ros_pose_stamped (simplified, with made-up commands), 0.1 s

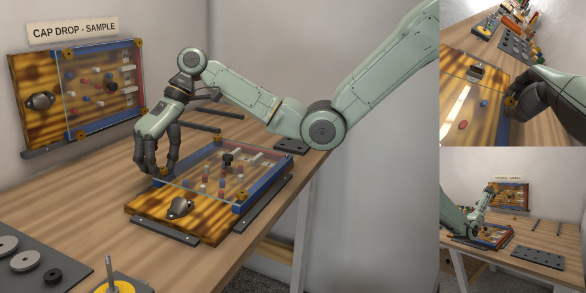R 351 556 63, 0 0 -100, -41 91 0, 25, tips 19 31 149, 31 75 150, 8 76 150, -13 49 80. Base. Camera -454 684 455, 87 -30 -39, -33 -95 0
pose: {position: {x: 0.3514, y: 0.5564, z: 0.0633}, orientation: {x: -0.209, y: 0.978, z: 0.000, w: 0.001}}
gripper: {position: 0.0252}
thumb: {thumb_x: 0.0192, thumb_y: 0.0313, thumb_z: 0.1491}
index: {index_x: 0.0312, index_y: 0.0748, index_z: 0.1501}
middle: {middle_x: 0.0078, middle_y: 0.0764, middle_z: 0.1496}
ring: {ring_x: -0.0135, ring_y: 0.0487, ring_z: 0.0797}
base: {forward: 0.0000, left: 0.0000, turn_left: 0.000}

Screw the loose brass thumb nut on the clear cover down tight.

pose: {position: {x: 0.3513, y: 0.5565, z: 0.0632}, orientation: {x: -0.208, y: 0.978, z: 0.000, w: 0.000}}
gripper: {position: 0.0207}
thumb: {thumb_x: 0.0193, thumb_y: 0.0311, thumb_z: 0.1490}
index: {index_x: 0.0307, index_y: 0.0689, index_z: 0.1501}
middle: {middle_x: 0.0078, middle_y: 0.0724, middle_z: 0.1501}
ring: {ring_x: -0.0135, ring_y: 0.0487, ring_z: 0.0799}
base: {forward: 0.0001, left: 0.0000, turn_left: 0.000}
